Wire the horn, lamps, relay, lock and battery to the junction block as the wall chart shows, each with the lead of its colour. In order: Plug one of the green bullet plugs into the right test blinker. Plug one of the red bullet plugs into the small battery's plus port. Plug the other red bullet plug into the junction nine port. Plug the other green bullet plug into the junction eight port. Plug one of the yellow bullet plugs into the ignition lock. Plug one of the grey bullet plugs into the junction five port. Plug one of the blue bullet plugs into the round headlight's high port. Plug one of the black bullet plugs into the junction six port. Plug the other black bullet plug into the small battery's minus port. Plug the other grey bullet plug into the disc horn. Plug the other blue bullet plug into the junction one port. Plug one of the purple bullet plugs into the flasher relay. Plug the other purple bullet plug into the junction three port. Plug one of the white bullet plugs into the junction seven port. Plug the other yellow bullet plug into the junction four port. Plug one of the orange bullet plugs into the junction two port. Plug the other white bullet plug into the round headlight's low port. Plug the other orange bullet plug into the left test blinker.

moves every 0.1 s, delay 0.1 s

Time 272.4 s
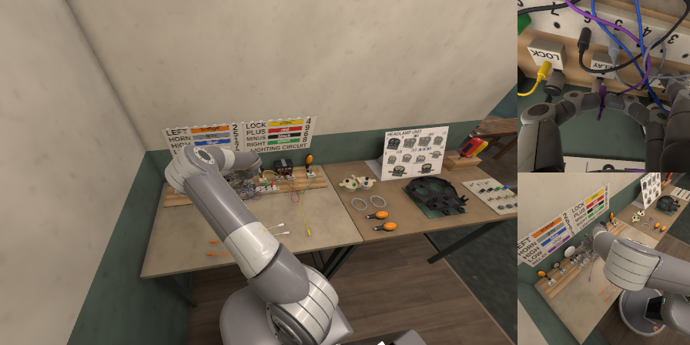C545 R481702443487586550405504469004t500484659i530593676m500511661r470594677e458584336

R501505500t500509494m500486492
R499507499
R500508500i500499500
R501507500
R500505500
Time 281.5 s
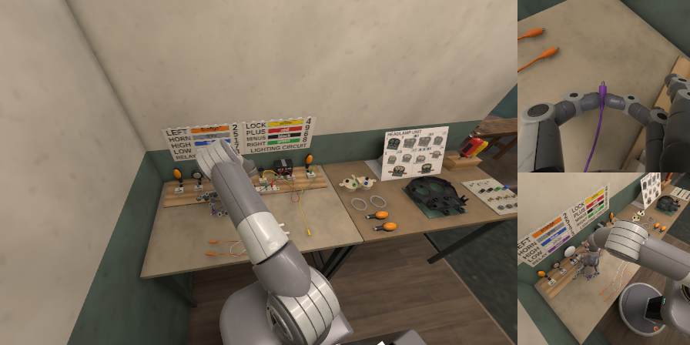C545 R442709388439568459431479569004t500484659i530598675m500511661r470595676e471590350

hold
R501500500
hold
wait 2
R501495502505497500500e492495492
R503490505512493499500
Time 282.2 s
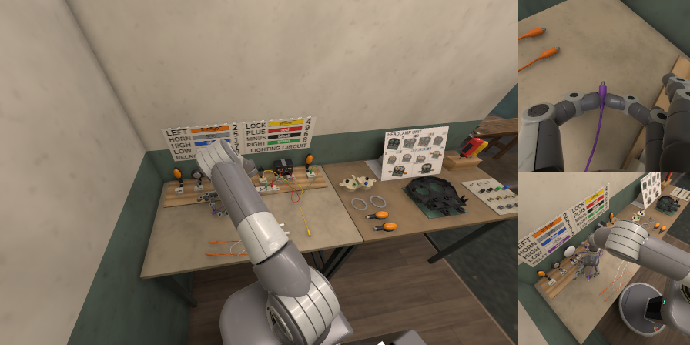C545 R442709388439568459431479569004t500484659i530596676m500511661r470594676e471590350

R507488510520488496500
R511489515527483494500
R513490519530478494500i500499500m500485490
R515491522531475494500t500510494m500482488
R516492524530472495500t500512493m500480486
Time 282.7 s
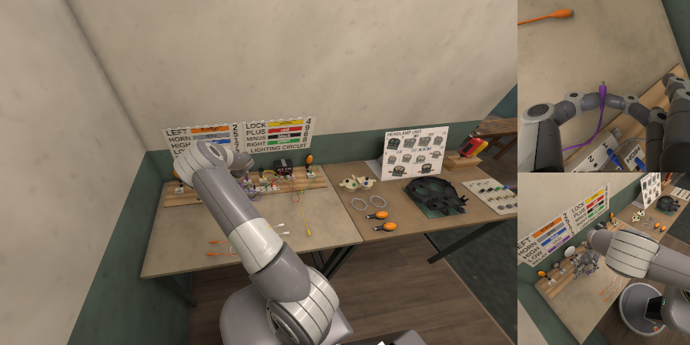C545 R447704395453585476414462535004t500484659i530595676m500511661r470594676e461583338

R517492524528470496500t500513492m500478484e483502483
R518493524526470499500t500515491m500476482e489504490
R518494524524470501500t500516489m500473480e496504498
R518495523523472504500e499506503
R517495522523474506500e504504507
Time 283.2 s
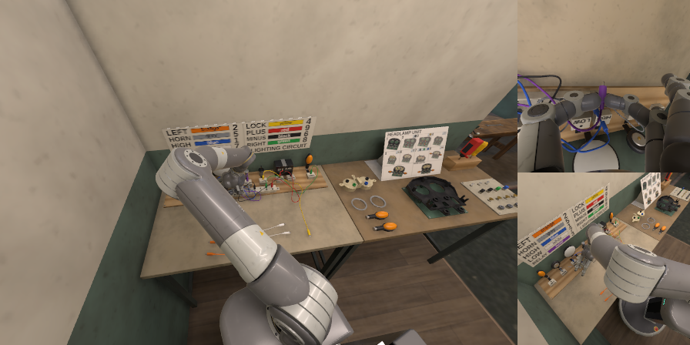C545 R457700409462592500414465463004t500484659i530595676m500511661r470594676e454583331

R516495520524476508500e509503511
R516496519525478509500
R516500518525481509500
R514504515524483509500t500517489m500473481
R511507512521487508500
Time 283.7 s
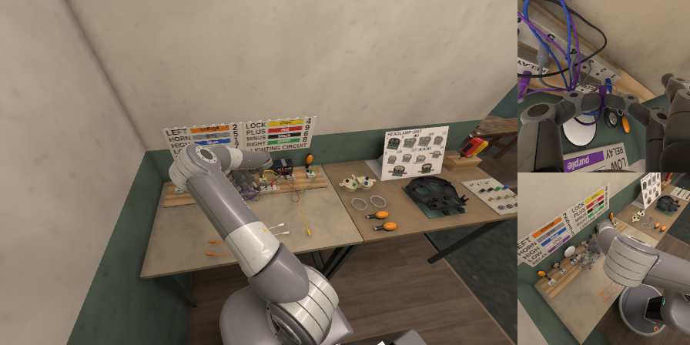C545 R466697421445581520446484418004t500484659i530595676m500511661r470594676e460585339

R507510507514492505500
R503510502507496502500
R500505500503499501500
R500501500t500515490i500499500m500476484r500499500
Rt500512493i500496501m500481489r500497501
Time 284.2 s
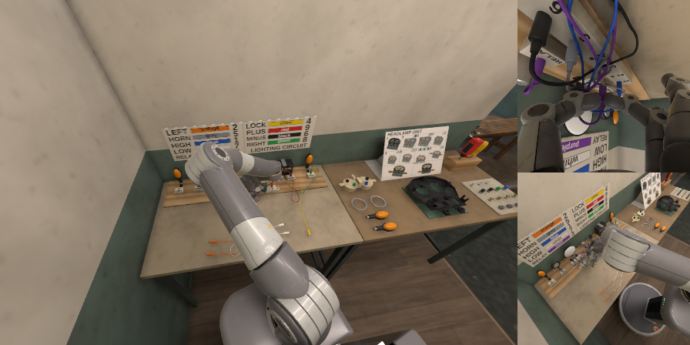C545 R469701424435571529459500409004t500484659i530595676m500511661r470594676e465590345

Rt500509495m500486492
R500502500i500499500r500499500
R500508499501500500500i500502500m500485491r500501500e496508501
R501512499502500500500
R500511499
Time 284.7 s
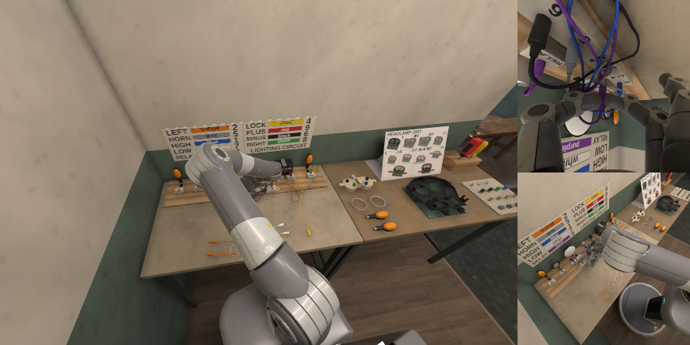C545 R469703424435570530459501409004t500484659i530592677m500511662r470592677e464591346

R500508500i500501500r500501500
R500506500
R500505500
R500503500
R500503500t500511494m500483490r500501499
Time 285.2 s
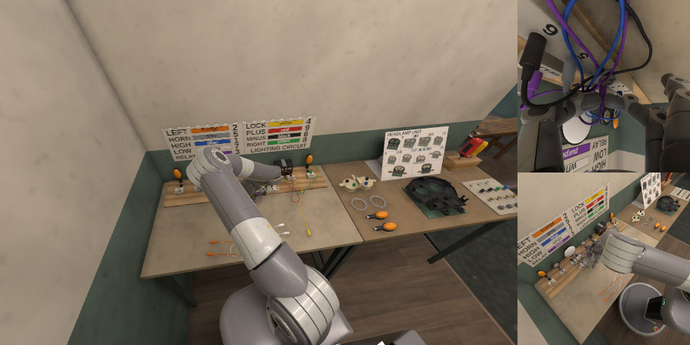C545 R469707424435570530459502409004t500484659i530594677m500511662r470594677e464595347

R500503500t500513492m500481487
R500503500t500514491m500478485
R500505500t500516490m500476484
R500506500t500517489m500474482
R500507500t500518489m500473481
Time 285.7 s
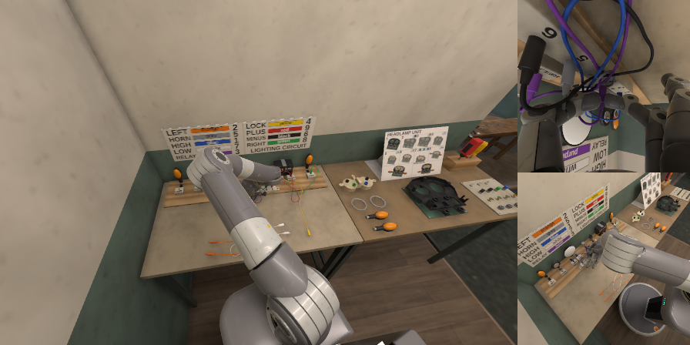C545 R469708425435570531459502409004t500484659i530595677m500511662r470595676e465595347

R500508499
R500509499t500518488
R500510500
R499509500
R499508500
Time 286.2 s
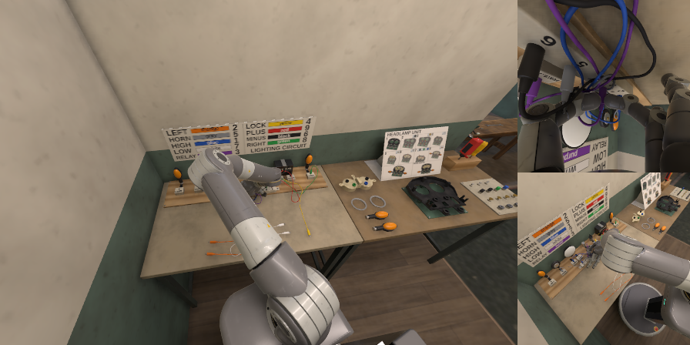C545 R469710425435570531459502409004t500484659i530595677m500511661r470595676e465596348

hold
R500504500
R500500500
R499497500
hold
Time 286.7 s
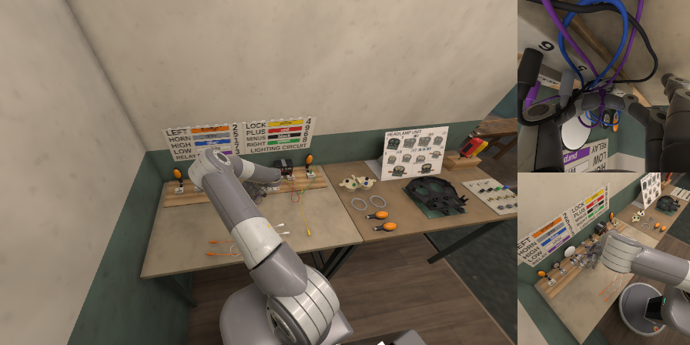C545 R469711424435570530459502409004t500484659i530595677m500511661r470595676e465597348

hold
hold
Rt500515490i500506497m500478485r500505498
Rt500505495i500516491m500493493r500516492
Rt500497498i500521487m500505498r500522487
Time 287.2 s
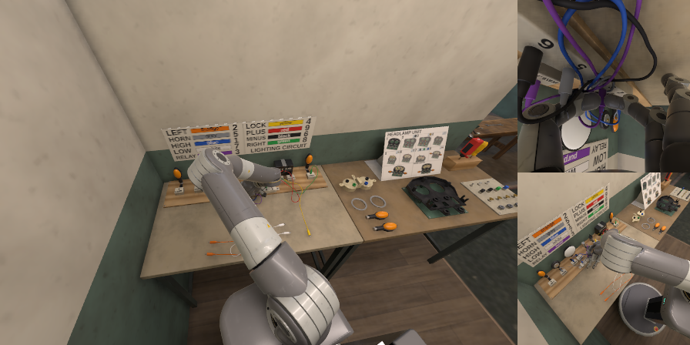C545 R469710424435570530459502409004t500484660i530595676m500510662r470596676e465596347

Rt500496498m500508498
Rt500495500i500516489m500509500r500515489
Rt500495500i500511491m500506501r500510492
Ri500508493r500507494
Rm500500501
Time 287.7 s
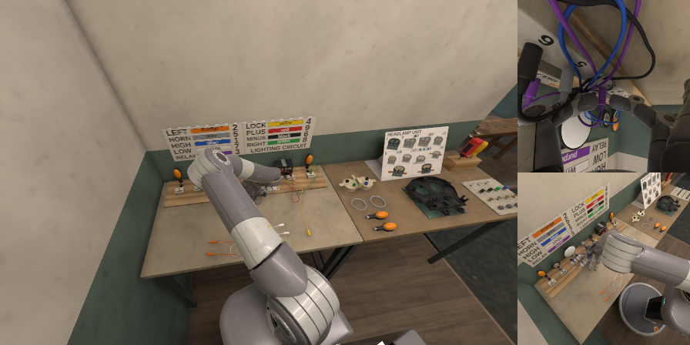C545 R469710424435570530459502409016t500480658i530621660m500519660r470622659e465596348

R500499500497500495500m500499500r500503497
R500497500494500488500
R499496500493500485500
R498496501493500484500t500500501e477505480
R499496501493500484500e478507481
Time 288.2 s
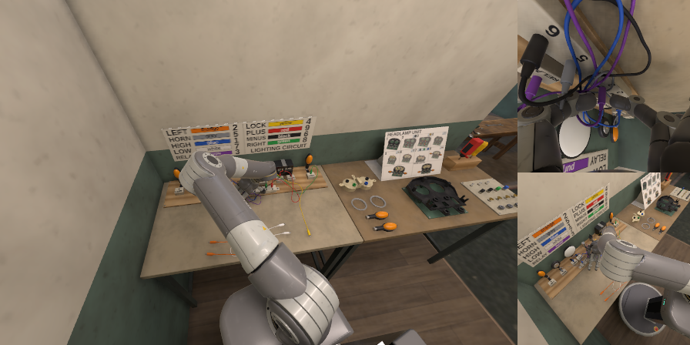C545 R469709424446580525460501409017t500478657i530624657m500518660r470622659e459595343

R499496501493500484500t500501501
R498496501493500484500t500501500
R498496501493501484500t500501500
R498496501493501484500
R498497501493500485500
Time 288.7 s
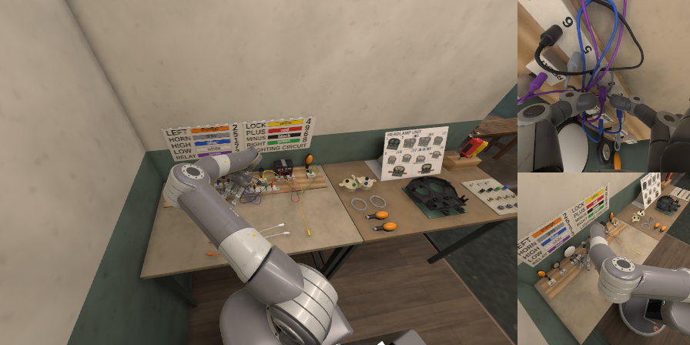C545 R469707424473595513459501409017t500478658i530624657m500518660r470622659e450600334

R499498500495500490500
R500499500498500496500
hold
hold
hold
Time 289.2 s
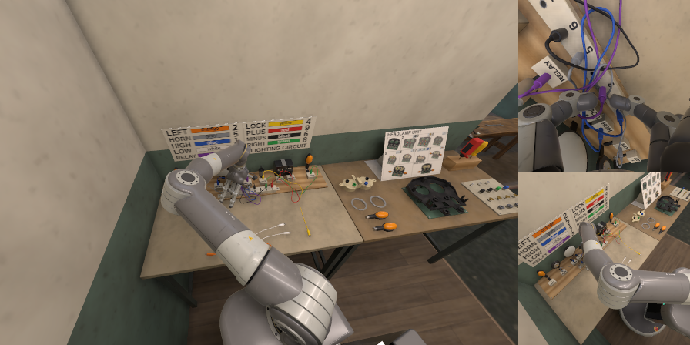C545 R469706424487599506459500409016t500479658i530624657m500518660r470622659e448603333

R499500500t500504500m500496500r500502498
Rt500505500m500495500
Rt500505500m500495500
Rt500504500m500495500r500503497
Rt500504500m500495500
Rt500504500m500495500
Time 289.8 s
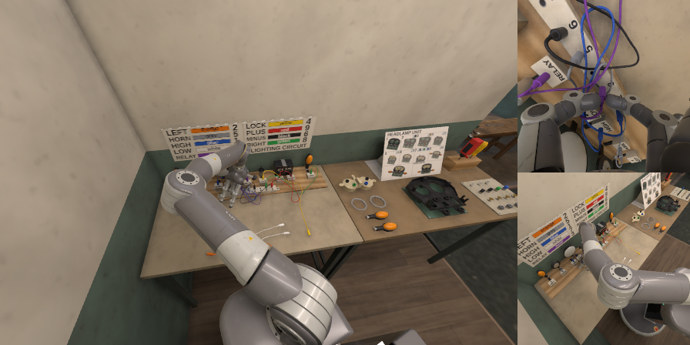C545 R469706424487599506459500409005t500484658i530624657m500512660r470621660e447603333

Rt500504500m500495500
Rt500504500m500495500
Rt500502498i500500501m500495497
R500501500t500509494i500498502m500485491r500500499
Rt500515490i500493506m500477484r500497503
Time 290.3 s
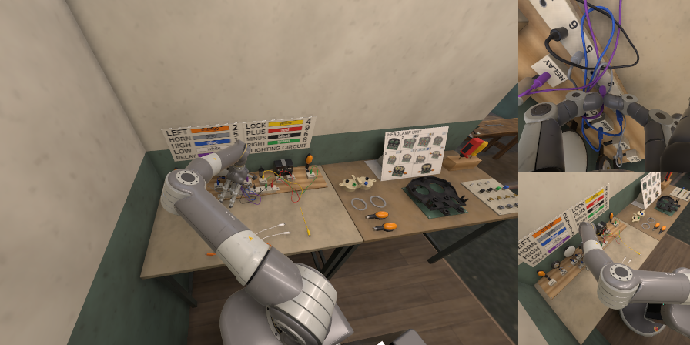C545 R469706424487599506459500409000t500486659i530625656m500509661r470621660e447603333

Rt500517489i500491508m500474482r500494505
Rt500515490i500491507m500476483r500493505
R500502500t500516489i500494504m500475482r500493505
R501504500t500517489i500494504m500474481r500494504
R501506500i500494504r500494504
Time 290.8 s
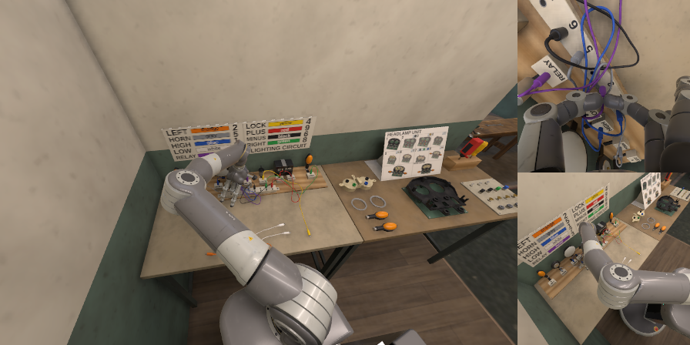C545 R469706424487599506460500409000t500487659i530611668m500509661r470611668e447603333

R501509499i500493504r500494504
R501511498r500494504
R500512498
R500514499i500496502r500498501
R500516499i500495502
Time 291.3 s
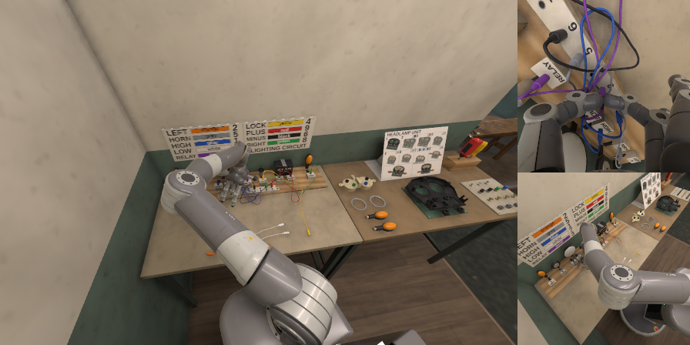C545 R469707425487599507460501409000t500487658i530603673m500510661r470604673e447603334

hold
Rt500516490i500496502r500499500
R499513500i500496502r500498501
R498512501
R498508502r500497501
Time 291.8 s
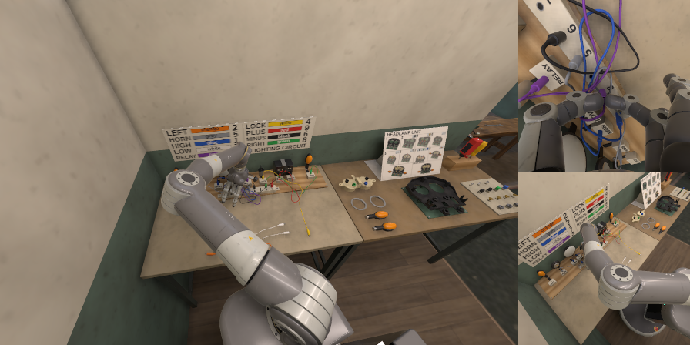C545 R469708424487599506460501409001t500487657i530596676m500511660r470602673e447603334

R498503502
R498503502
Rr500496502
hold
hold
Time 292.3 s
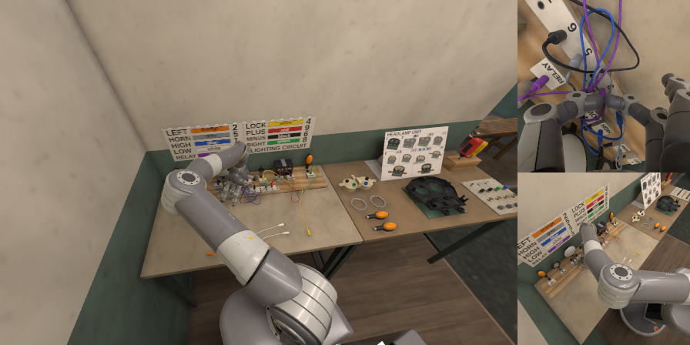C545 R469707424487599506459500409000t500487658i530595676m500511661r470598675e447603334

R500501501
hold
hold
R499502501
Rr500499500
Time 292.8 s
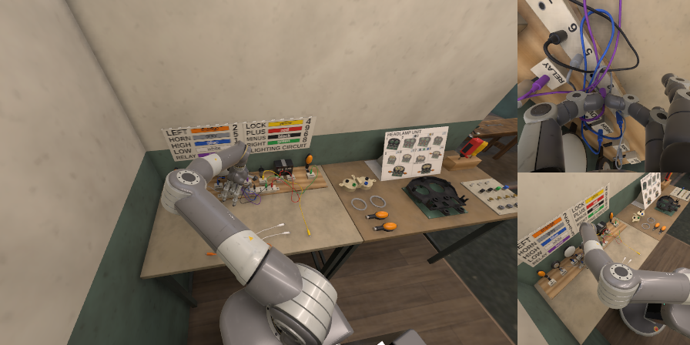C545 R469707424487599506460500409000t500487658i530595676m500511661r470595676e448603333

Rt500513492i500504498m500477485r500504498
Rt500503496i500516491m500491493r500516491
Rt500494499i500524486m500504498r500522487
Rt500492500i500521486m500508499r500521486
Rt500491501i500515488m500510500r500515488
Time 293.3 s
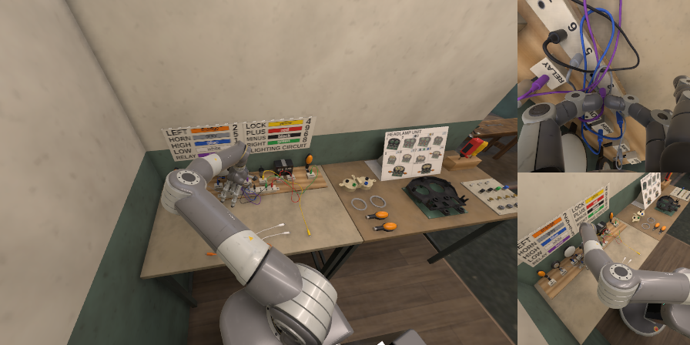C545 R469707424487599505459500409002t500485657i530613666m500511659r470612667e448603333

Ri500509493m500507501r500510492
Rt500498501m500502501
hold
Rt500501500e503493501
Re507486503
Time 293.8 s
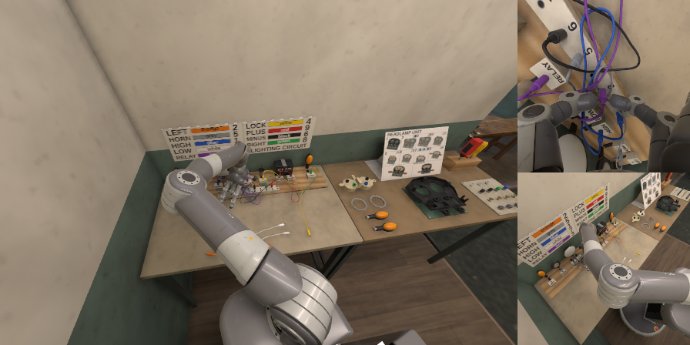C545 R469708424487599506460500409017t500479658i530625657m500519660r470625657e448603333

Re509484505
Re511482506
Re512481505
R502499499
R505497498
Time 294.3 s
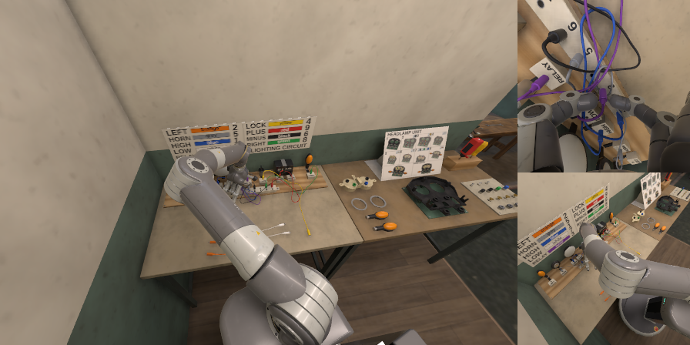C545 R469707424487599506459500409016t500479658i530625657m500519660r470625657e453594336

R508488501
R512476505500500499500
R520470501501496494500
R528472492502492487500
R530484479502489481500
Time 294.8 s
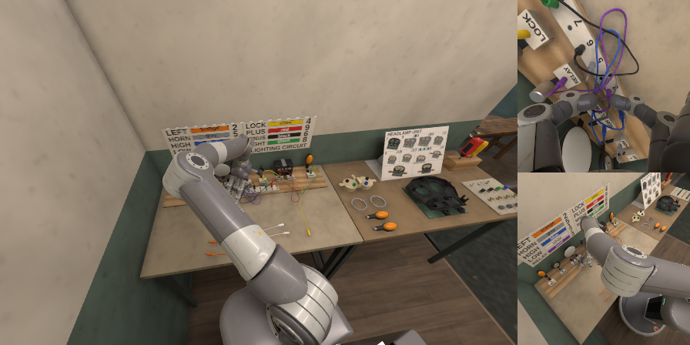C545 R477697424493600507464504407016t500479658i530625657m500519660r470625657e454588334

R530500467501486477500
R528510461500485475500
R527513460499486474500
R528514461498486474500
R528514461497486474500
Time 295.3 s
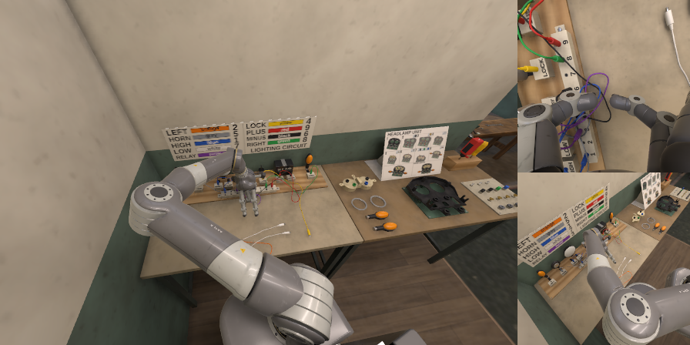C545 R494698405533594511494514401016t500479658i530625657m500519660r470625657e438596315

R528514461496487473500
R527514461495488473500
R527514462493490474500
R529515462492491475500
R527515467493492477500
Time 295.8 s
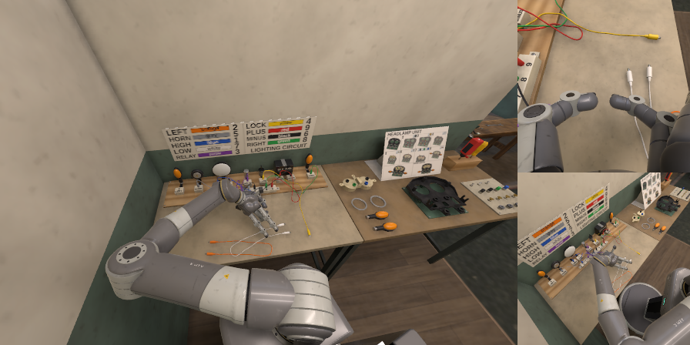C545 R510705384570569515521499402016t500479658i530625657m500519660r470625657e426621290

R523515473494493480500
R518514483495496486500
R512511492497498492500
R506507498498500496500
R502503499
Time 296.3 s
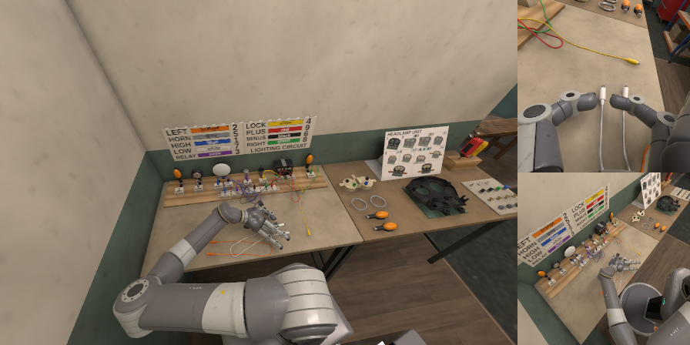C545 R521712374585549517528484405016t500479658i530625657m500519660r470625657e427643276

hold
hold
R505504500
R510509501e501502508
R512513501e501501511
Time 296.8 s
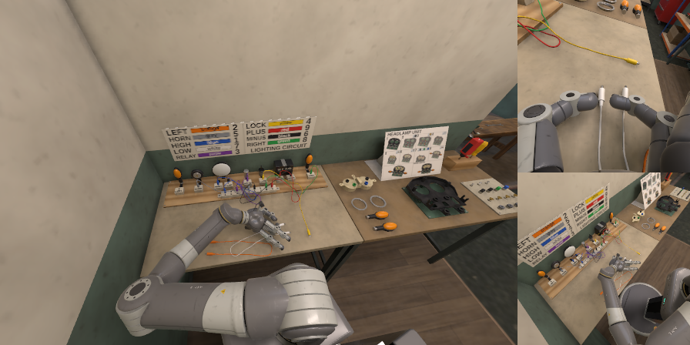C545 R522713374586549516527483405016t500479658i530625657m500519660r470625657e427645277

R510515501501501501500e501500512
R506513501e501500511
R503508501500500500500e500498507
R501506500e500498504
R500505500t500504500m500495500
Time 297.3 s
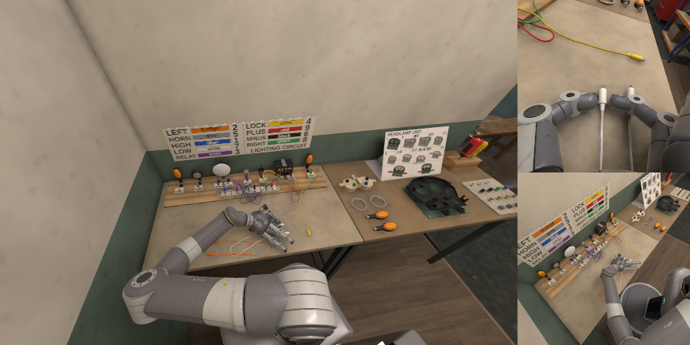C545 R526720374586549516527484405016t500479658i530625657m500519660r470625657e428645282

Rt500505500
Rm500495500
Rt500504500m500495500
Rt500504500m500495500
Rt500504500m500499500
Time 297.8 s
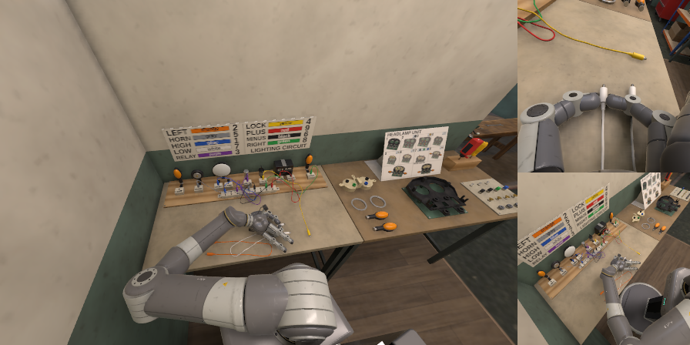C545 R526721375585550516527485405006t500483658i530625657m500512661r470625657e428645283

Rt500500499m500499499
Rt500505496i500497502m500490494r500498502
Rt500510493i500494505m500481488r500495505
Rt500515491i500493506m500475483r500492507
Ri500492506r500491507
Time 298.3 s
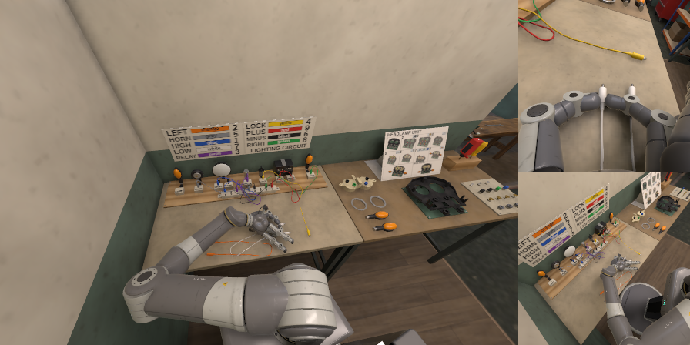C545 R526721375585550516527484405005t500483658i530621660m500511660r470623658e428645283

R501500499t500516490i500492506m500475483r500492506
R501496499i500492506r500492507
R500490500i500492505r500492506
R500484501i500492505r500492506
R500481500t500513492i500492505m500479487r500492505
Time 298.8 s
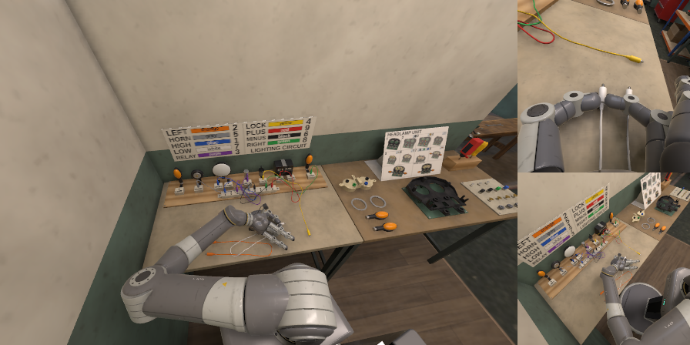C545 R526717374586549516527484405004t500484658i530609669m500511661r470613666e427643283

R500481500t500510494i500492505m500484491r500492505
R500485500t500508495i500492505m500488493r500492505
R500491500i500494503r500492505
R501495500r500494503
hold
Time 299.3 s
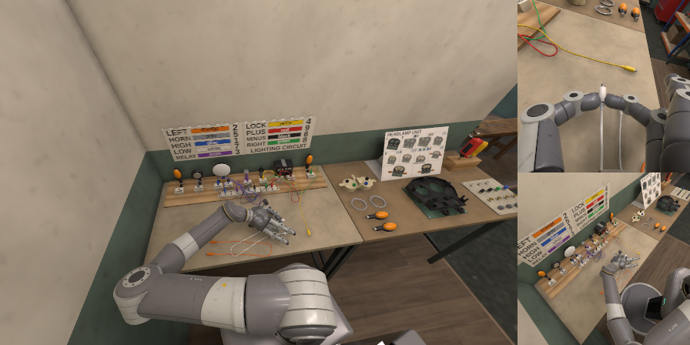C545 R526710374585549516527484405004t500483658i530598675m500511661r470601674e426638281

R500500500i500498500
Rr500498501
Ri500498501r500497501
hold
R500497500500501502500
R499491500499503505500r500498500
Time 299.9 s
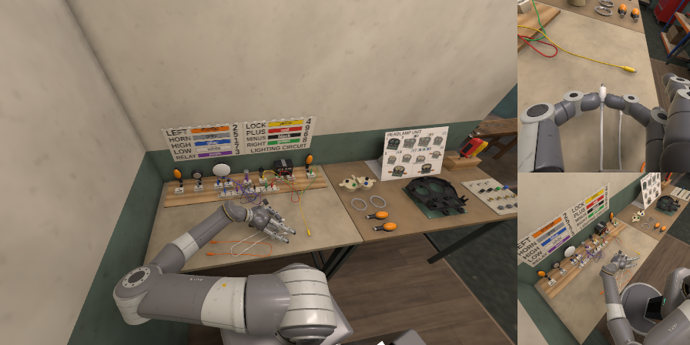C545 R526709374585550515527484405004t500483658i530595676m500511661r470596676e426638281

R497485500499506510500
R495479502498510516500
R494477504498512521500
R494479508498514524500t500510495m500485491r500501500
R493482512499514525500
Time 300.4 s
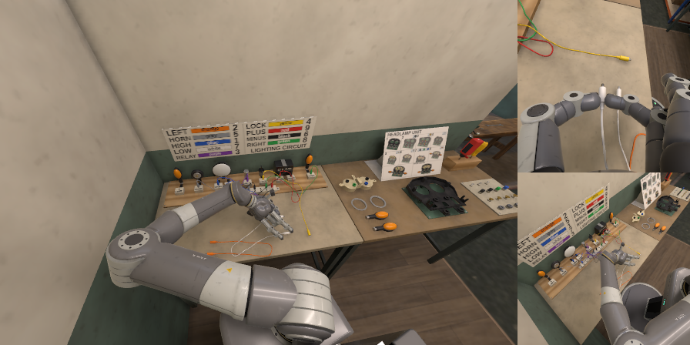C545 R523700375569572501515487402004t500483658i530595677m500511661r470594676e427614294

R490485517500515527500t500511493m500483489
R489489523500515528500t500513492m500480487
R489493529501515528500t500514491m500478485
R489496534503515528500t500515490m500476483
R487498539505515528500t500516489m500475482
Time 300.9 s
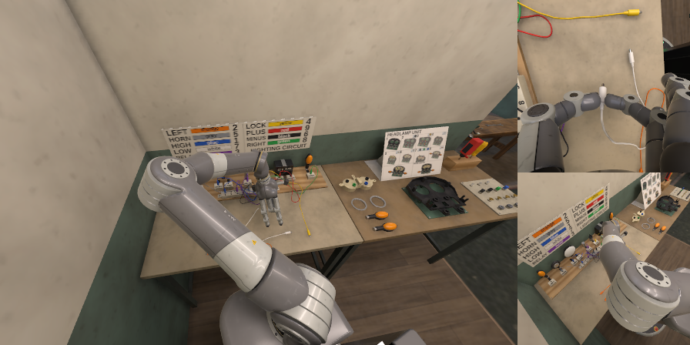C545 R516694387523597489492490401004t500484659i530595677m500511661r470595676e448581321

R487500543506514527500
R486503546508513525500
R485505548509512524500
R485506549511511523500e541503529
R487509546511510520500
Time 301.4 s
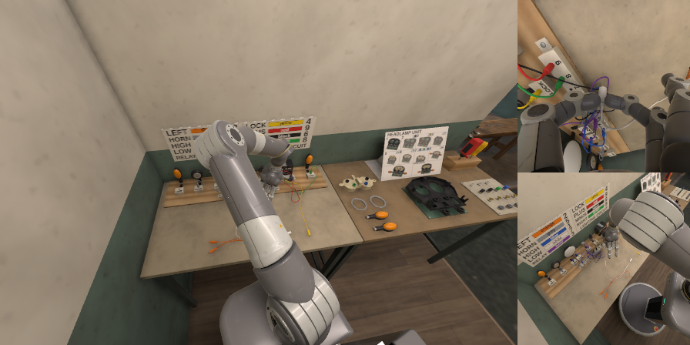C545 R507695412475597502470495405004t500484659i530595677m500511661r470595676e476572343

R489513540510508516500
R491514530509506513500
R494514516506504508500
R497512506503502504500
Rt500516490i500499500m500475483r500499501
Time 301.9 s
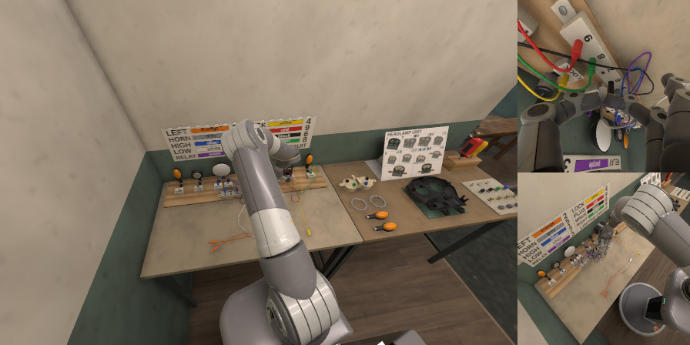C545 R502701429455587520460500408004t500484659i530595677m500511661r470595676e489577353

Rt500513492i500498501m500480487r500497501
Rt500509495i500497501m500485492r500495502
Rm500486492r500498501
Ri500500499r500501500
hold
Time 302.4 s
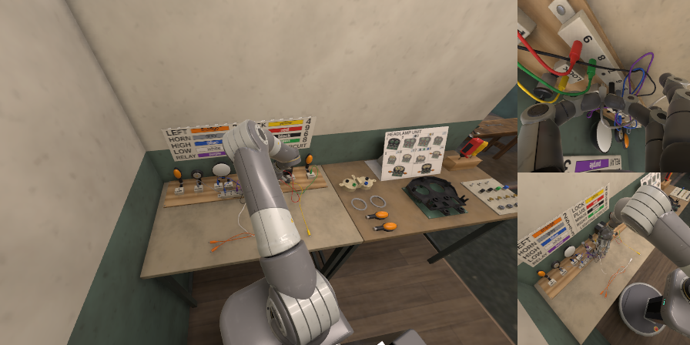C545 R502702429454586521460500409004t500483659i530592678m500511661r470592677e490578354

hold
hold
R500506500502501501500
R500511499i500502500r500501499
R501511499501500501500
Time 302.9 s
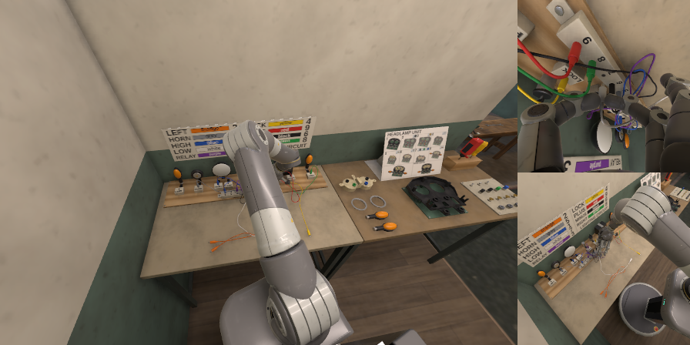C545 R502704429453586522459501409004t500483659i530593676m500511661r470593677e490578354

R500508501
R500506501
R500505500
R500504499
R500503499
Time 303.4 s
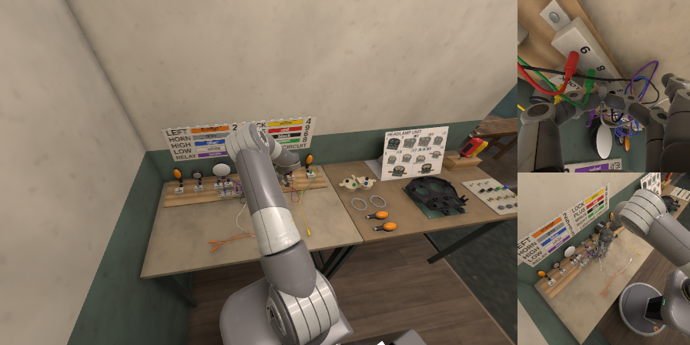C545 R502707430453585523459502409004t500483659i530595676m500511661r470594676e491581356

Rt500510494m500485491
R500503500t500512493m500483489
R500504500t500513492m500480487
R500506500t500515491m500478486
R500507500t500516490m500476484
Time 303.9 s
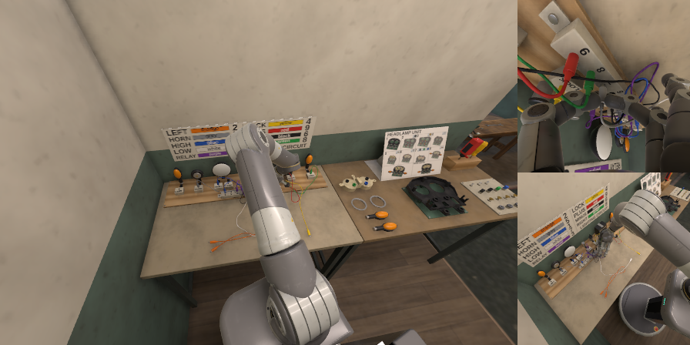C545 R502708430453585523459502409004t500484659i530595676m500511661r470594676e491582356

R500508499t500517489m500474482
R500509499
R500510499
R499509500
hold
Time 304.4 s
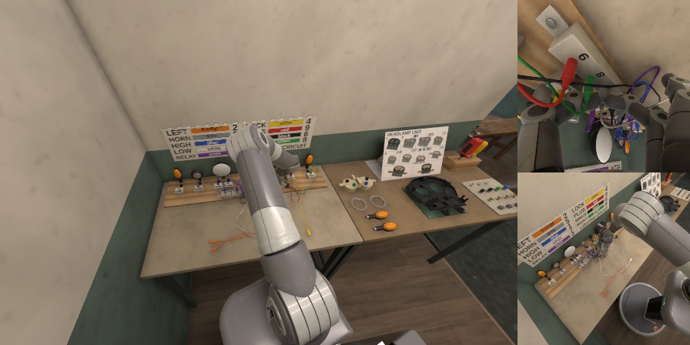C545 R502710430453585523459502409004t500484659i530595676m500511661r470594676e491583357

R499506500
hold
R499501500
R499498500
R499497500t500516490i500499500m500476484
